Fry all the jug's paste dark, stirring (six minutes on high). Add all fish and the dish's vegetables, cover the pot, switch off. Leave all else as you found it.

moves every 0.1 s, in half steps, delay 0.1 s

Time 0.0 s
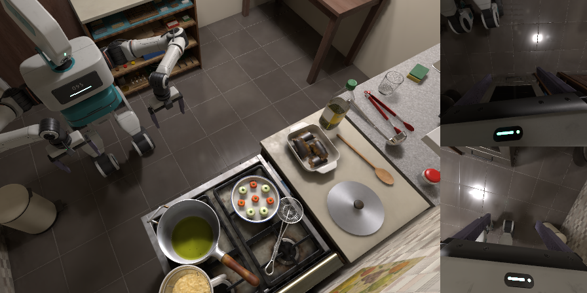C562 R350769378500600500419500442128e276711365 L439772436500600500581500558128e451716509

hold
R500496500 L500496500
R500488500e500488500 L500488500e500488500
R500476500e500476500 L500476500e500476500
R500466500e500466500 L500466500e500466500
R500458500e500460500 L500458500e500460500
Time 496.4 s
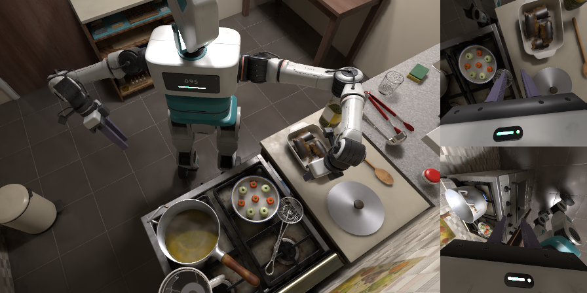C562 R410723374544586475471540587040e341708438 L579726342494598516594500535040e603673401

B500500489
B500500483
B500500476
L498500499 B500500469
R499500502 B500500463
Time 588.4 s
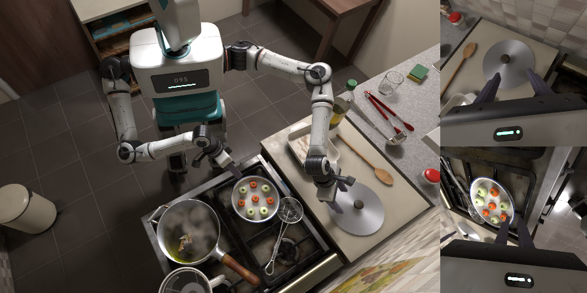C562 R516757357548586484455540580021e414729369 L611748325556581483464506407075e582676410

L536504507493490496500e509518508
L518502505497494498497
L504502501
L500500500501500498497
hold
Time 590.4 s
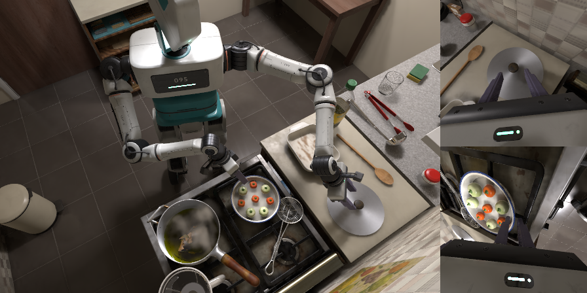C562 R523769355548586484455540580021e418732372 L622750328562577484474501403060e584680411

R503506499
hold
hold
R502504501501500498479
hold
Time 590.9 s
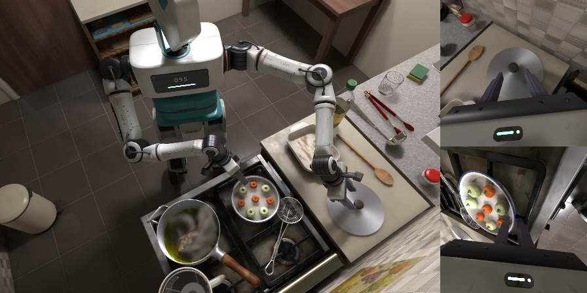C562 R523770355548586484455540580021e419732372 L622750328562577484474500403060e584680411

hold
R502504501500500500500
hold
hold
hold
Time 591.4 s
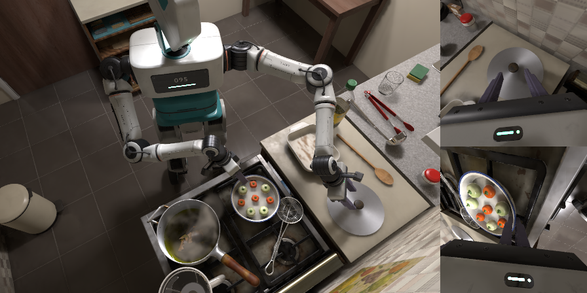C562 R523770355548586484455540580008e419732372 L622750328562577484474501403060e584680411

hold
hold
hold
hold
R500490500
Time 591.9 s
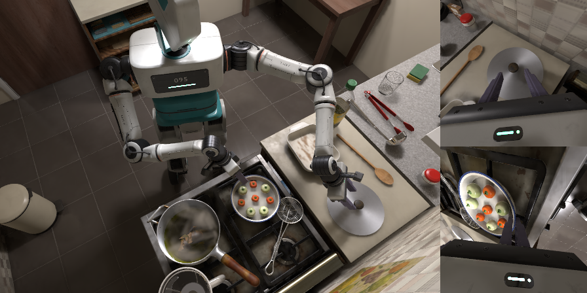C562 R523770355548586485455540580008e419732372 L622750328562577484474501403060e584680411

R501472498
R502450494500504500500e512484493
R502434489501512498500
R503420478503522495500
R502412468504530493500
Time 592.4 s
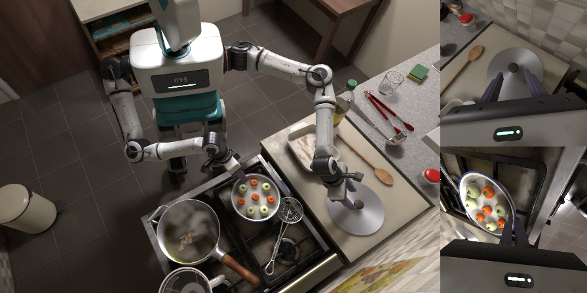C562 R523761354547587484458537583008e421728371 L622750328562577484474501403060e584680412

R501410465506534494500
R502410463508534495500
R501410465508534495500
R498414466508534495500e515432484
R497420467508534495500e509422482
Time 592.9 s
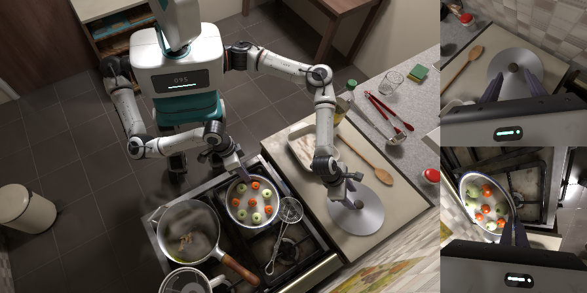C562 R524737345544587478488530595008e429715367 L622750328562577484474501403060e584680412

R495430471509536494500e504430486
R494442472508536495500e503440492
R493454474507536497500e501446496
R491464477505536496500e496450495
R489474481505536496500e499462497
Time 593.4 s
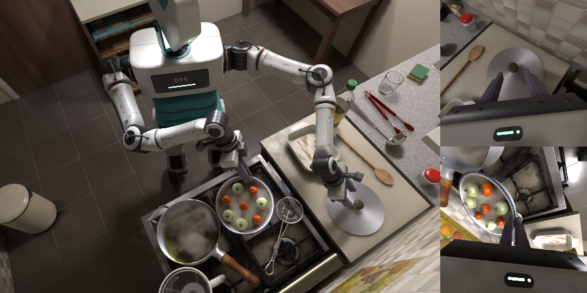C562 R522720337538588473522520596008e431696364 L622750328562577484474501403060e584680411

R487482480504536498500
R488486482503536499500e505472503
R485492483501536498500e500472500
R484496485501534498500e502482501
R484500487503532499500e503480502
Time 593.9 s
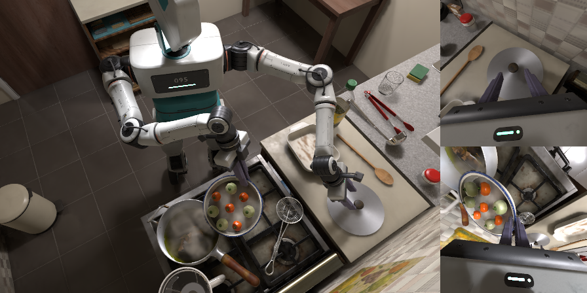C562 R519715332530589466554514583008e432687364 L622750328562577484474501403060e584680412

R489500491502526501500e505476503
R492500495500518500500e502484501
R493500496500512500500e502492501
R495500497499506502500
hold
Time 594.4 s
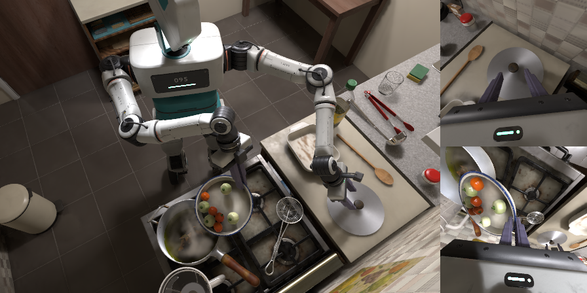C562 R516716329523590463572510569008e432684365 L622750328562577484474501403060e584680411

hold
R496488499503500495500
R492480497506500487500
R488474492510500480500
R487470491512500477500
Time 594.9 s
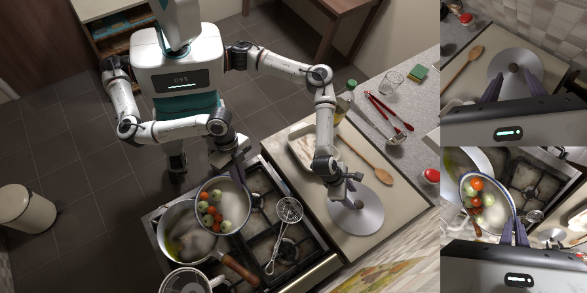C562 R515714329527590466572504569008e430684364 L622750328562577484474501403060e584680412

R484470492512500477500
R482472491511500479500
R482474491510500480500
R482476491510500480500
R480476490510502480500
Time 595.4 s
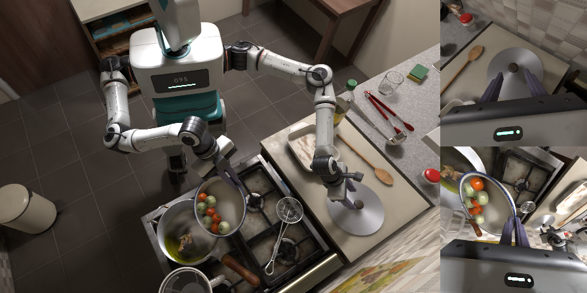C562 R511707326547586478570479568008e418689360 L622750328562577484474501403060e584680412

R479478489510500480500
R479478489510500480500
R479480489510500480500
R477482488510500480500
R475484486510500480500
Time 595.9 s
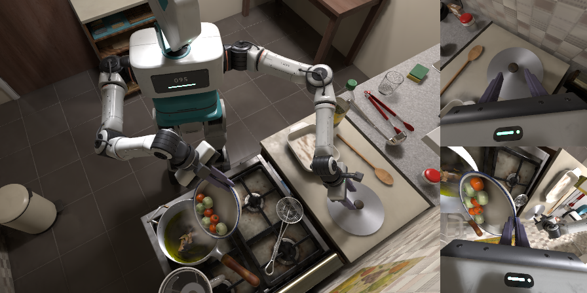C562 R506701323563576487564458564008e409695358 L622750328562577484474501403060e584680412

R474484485510500480500
R474484485510500480500
R472486484510502480500
R470486483511502479500
R469486482512500477500
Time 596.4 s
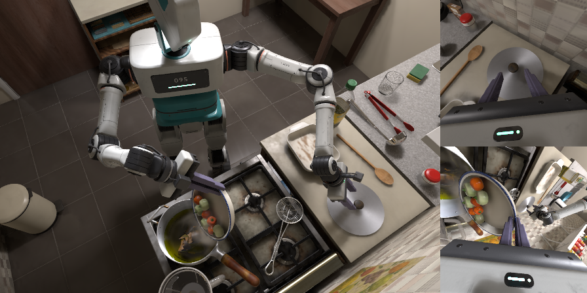C562 R499698319577564495554439558008e401702359 L622750328562577484474501403060e584680412

R466488483512500477500
R464490482512500477500
R464490479512500474500
R462492478513500473500
R458496477515500474500
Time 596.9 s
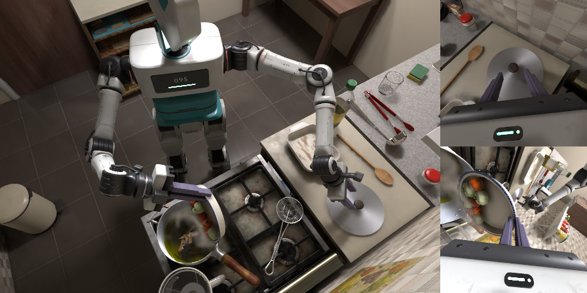C562 R489695314590544502538421549008e394711361 L622750328562577484474501403060e584680412

R458496477515500474500
R459498478515500474500
R464502479512500477500e498528511
R469502482510500480500
R479502489508500484500
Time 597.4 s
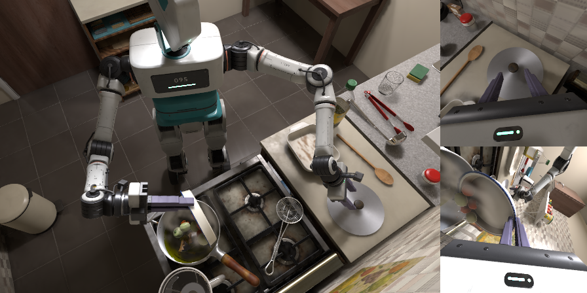C562 R478694307598520506517409537008e390719364 L622750328562577484474501403060e584680412

R485502493507500490500
R493500496
R498498499501500498500
hold
hold
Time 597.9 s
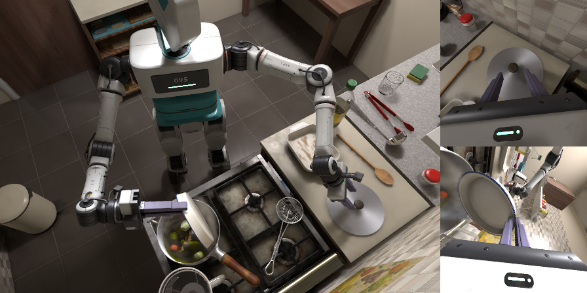C562 R474695305599512507509406532008e390721365 L622750328562577484474501403060e584680412

hold
hold
hold
hold
hold
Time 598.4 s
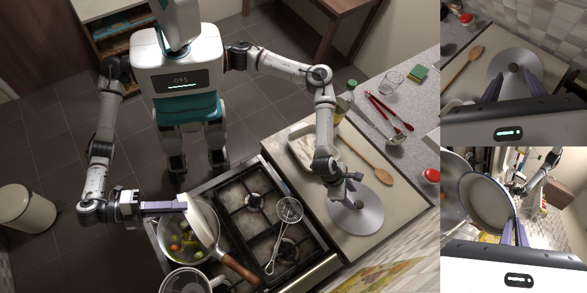C562 R474695305599512507509406532008e390721365 L622750328562577484474501403060e584680412

hold
hold
hold
hold
hold
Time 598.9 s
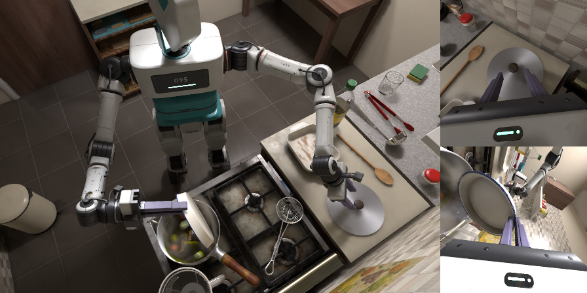C562 R474695305599512507509406532008e390721365 L622750328562577484474501403060e584680412

hold
hold
hold
hold
hold
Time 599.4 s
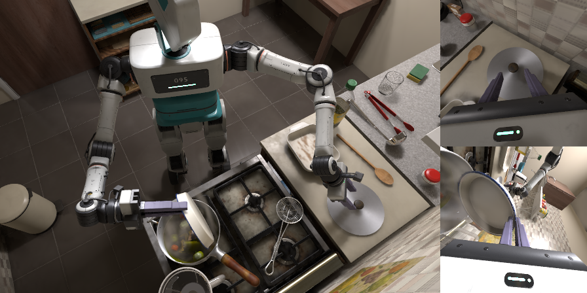C562 R474695305599512507509406532008e390721365 L622750328562577484474501403060e584680412

hold
hold
hold
hold
hold
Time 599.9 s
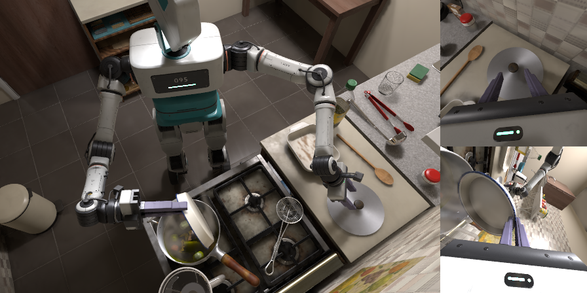C562 R474695305599512507509406532008e390721365 L622750328562577484474501403060e584680412

hold
hold
hold
hold
hold
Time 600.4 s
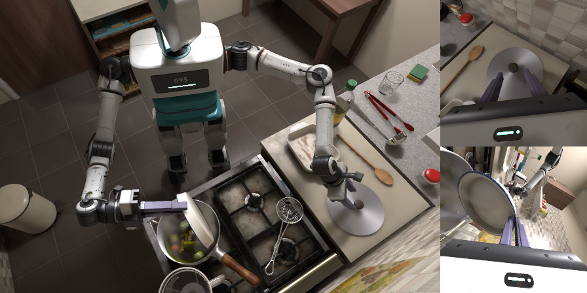C562 R474695305599512507509406532008e390721365 L622750328562577484474501403060e584680412

hold
hold
hold
hold
R513498509496500507500
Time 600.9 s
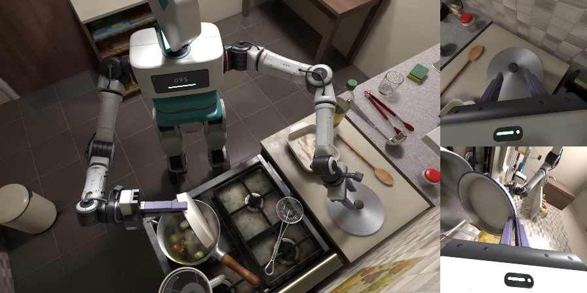C562 R474695305599512507509406532008e390721365 L622750328562577484474501403060e584680412

R528496516490500515500
R540494523485500523500
R546496528483500530500
R551498528482500531500
R551502528482500531500
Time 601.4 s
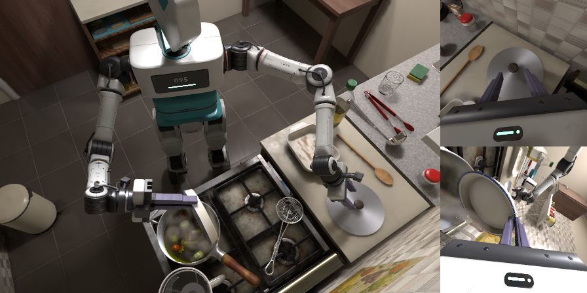C562 R481694309596527506522411540008e391716363 L622750328562577484474501403060e584680412

R548506529480500530500
R546510528480500530500
R545512527482500531500
R545512527482500531500
R541516524482500531500
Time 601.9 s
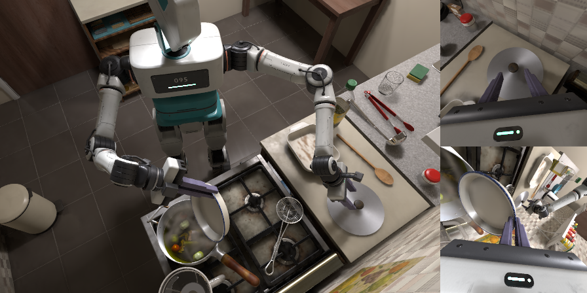C562 R496697318581558497550433555008e398705359 L622750328562577484474501403060e584680411

R540520523482500531500e550464497
R536522521482498531500
R535524520482498531500
R531526518479500532500
R531528518479500532500
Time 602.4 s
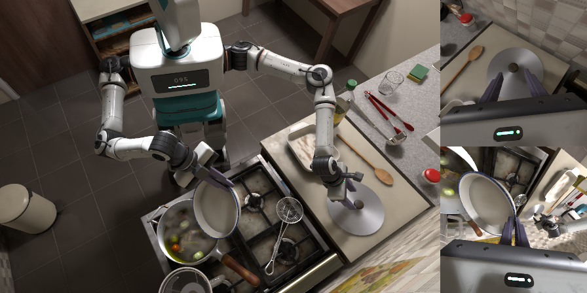C562 R507703324560579486566461565008e411694358 L622750328562577484474501403060e584680411

R528532516482500531500
R525534514482500531500
R521534511480500530500
R518532512480498530500
R516524513484490525500
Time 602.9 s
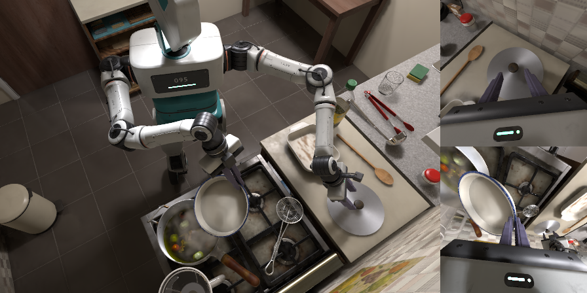C562 R514712328534589470573495569008e425686362 L622750328562577484474501403060e584680411

R514514511487482516500
R514504511490474508500
R515498514492466505500
R515498514493464503500
R513502516493464503500
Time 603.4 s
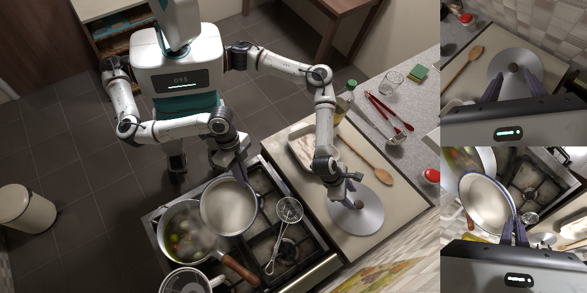C562 R518716331529589465557513581008e430684364 L622750328562577484474501403060e584680411

R513508516493464503500
R512514518492464505500
R511520519491464503500
R509528523491464503500
R506538523491466503500
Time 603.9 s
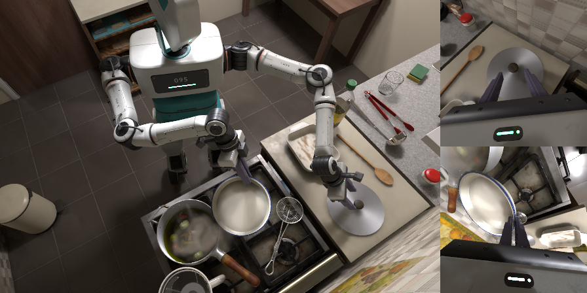C562 R522718335537588471529519594008e427687363 L622750328562577484474501403060e584680412

R505548525488466504500
R505562529488466504500e479546496
R502572530488466504500
R501582532488466504500
R500586533488466504500 L502502501
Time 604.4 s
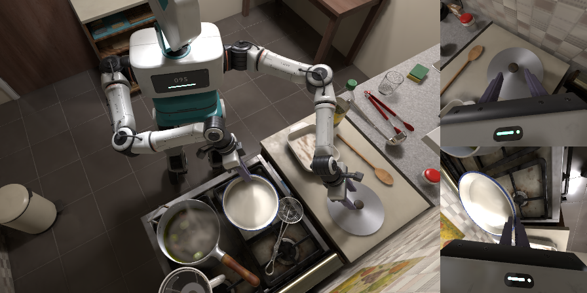C562 R524734343544587476492530595008e422697361 L622750328562577484474501403060e584680412

R499588538490464505500 L511512498
R498586537491466503500 L520524494
R498582532491468503500 L530536491
R497576527492472502500 L534540491
R499560516494484501500 L529532492
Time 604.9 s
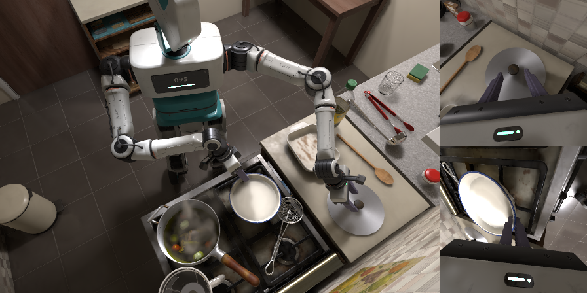C562 R523758353547586483461538584008e417710362 L626755327562577484474501403060e583683410

R500544507 L518522495
R500526500 L512516496
R500514500 L509512497
R500506500 L504506498
hold
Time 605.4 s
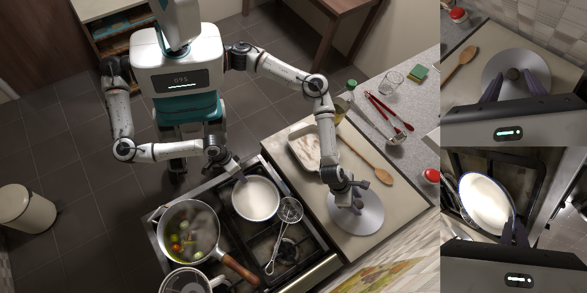C562 R523770355548586484455540580008e416715363 L632761325562577484474501403060e582687407

hold
R500502500500500500517 L502500501500500500460
L502500501500500500460
L500500500500500500460
L500500500
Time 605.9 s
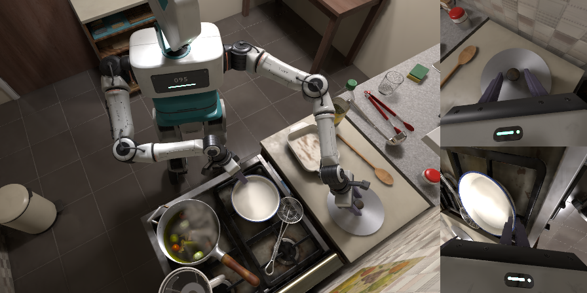C562 R523770355548586484455540580008e416715363 L632761325562577484474501403060e582687407

L500500500500500500460
L500500500500500500490
L500500500500500500490
L500500500500500500490
hold
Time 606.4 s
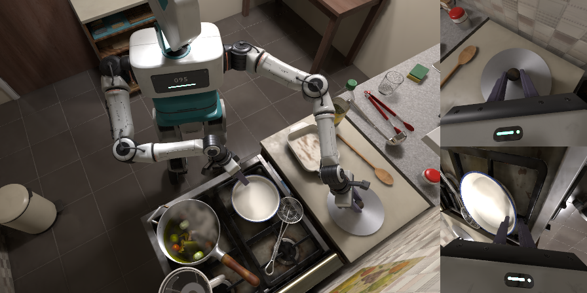C562 R524769355548586484455540580024e416715363 L632761325562577484474501403036e582687407

hold
hold
hold
R488486507 L500482500
R477468509 L498462499500502500500
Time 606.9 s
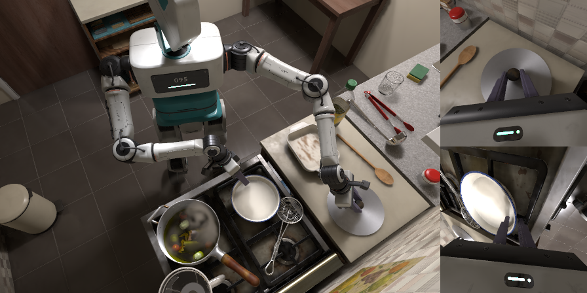C562 R524769355548586484455541580024e416715363 L632761325562577484474501403036e582687407

R466452511502500497500 L484446495500506500500
R454454523506502494515 L464444489500512500500
R437474538515510488500 L433454478500522500500
R425498549521514483500 L409466472500532500500e506472516
R420516553526514479500e386558529 L395470470498534499500e502474511
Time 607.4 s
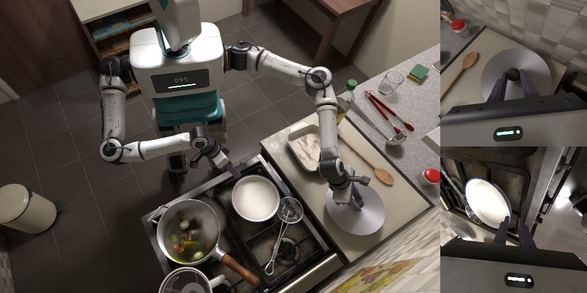C562 R513760360552584487460538583031e403714361 L624750322560577478464501407036e584681411

R420524553527514477500e379560543 L393468471500534500500e500478507
R422532547527512477500 L395468475502532501500e496480502
R424538539525512476500 L394464476500532500500e494478498
R429546528523512472500 L392464480500530500500
R434550517521512471500 L392464482499530502500
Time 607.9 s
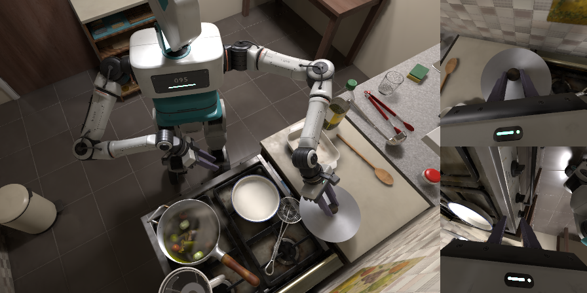C562 R491767373568573498478523595040e370728374 L595741315550576460437501423036e584675412

R442552505516514472500 L394464483500528500500
R451550494511518472500 L396464485500528500500
R457546486509522472500 L393466485502526501500e479476481
R463542480506526473500 L393466488500526500500e475474479
R469536478503528473500 L391466489500526500500e474476478
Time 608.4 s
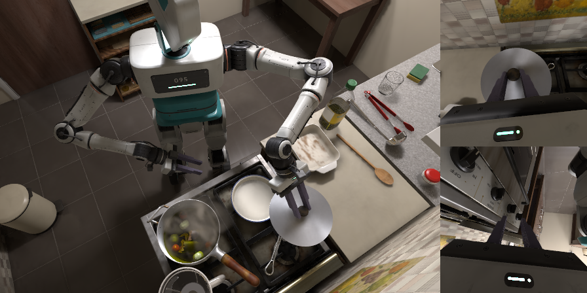C562 R475780374585552495498513599040e347730396 L565731310537577448418501442036e579669409

R473530475502528475500 L391470489499526502500e472480477
R474524474503530478500 L391472489499528502500e469482475
R476522475501530479500 L388478489500528500500e465484473
R476520475500532478500 L386478488500528500500e462486470
R476518475499532480500 L387482486500528500500e460490469
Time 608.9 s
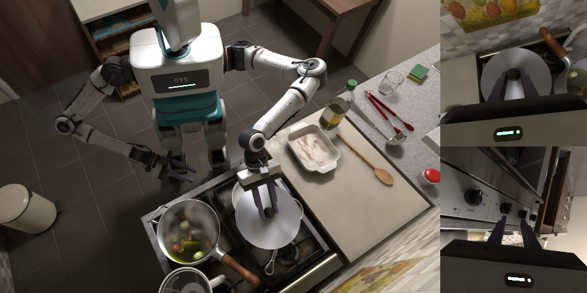C562 R468788369590534474525508597040e342734408 L538724307524577441407500463036e571664402

R476516478500532481500 L388488485500530500500e459492468
R476514478500532481500 L387494486499530502500e457498467
R476514478500534481500 L386498485499530502500e454500468
R476512478499534483500 L387500484500532500500e451504468
R475512479499534483500 L388504482500534500500e450508467
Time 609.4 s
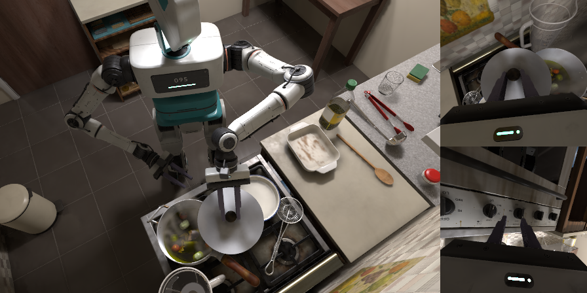C562 R461793361582516445556500583040e346743421 L503721303505577436400501492036e559662393

R475510479499534483500 L389510480499532502500e449514469
R477510480499534483500 L401510483499528502500e454516472
R476510482501532484500 L419510485499526502500e460516477
R478506486500528486500 L441508488499520502500
R480506487500526488500 L462508492500512500500
